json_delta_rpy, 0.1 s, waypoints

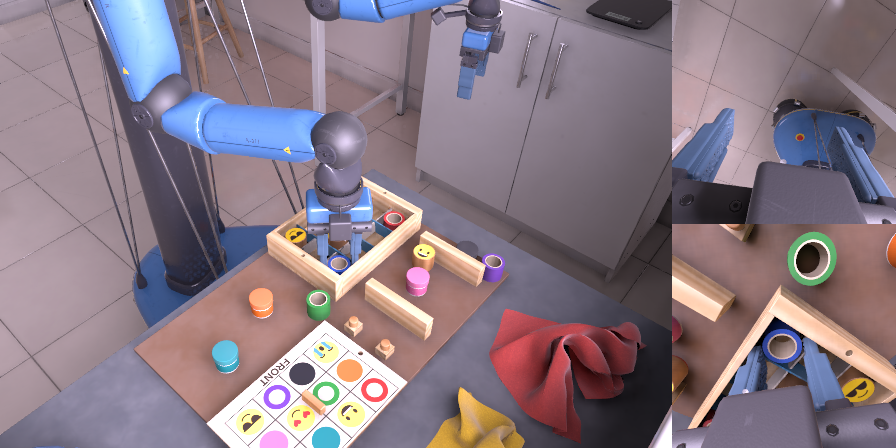R 427 -239 810, 0 0 -100, -88 -48 0, 38. L 481 300 855, 0 0 -100, 0 -100 0, 94. Base. Camera 702 -821 1490, -31 65 -69, 90 43 0

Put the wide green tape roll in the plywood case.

{"right": {"position": {"x": 0.1, "y": -2.2, "z": 16.7}, "rotation": {"roll": -0.1, "pitch": 0.4, "yaw": 0.4}}, "base": {"forward": 0.0, "left": 0.5, "turn_left": 0.0}}
